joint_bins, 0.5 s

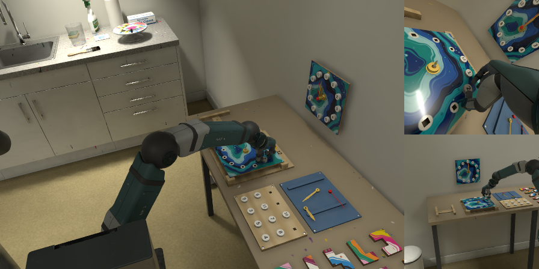R joints 68 30 85 27 -1, 319 -622 33, 0 0 -100, 38 -92 0, 12, tips 17 28 107, 17 66 108, 6 44 74. Torso joints 423. Base. Camera -487 -182 872, 77 -19 -61, -30 -95 -9

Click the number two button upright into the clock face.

128 128 128 128 128 8 128 131 128 129 121 128 128 128 128 128 128 128 128
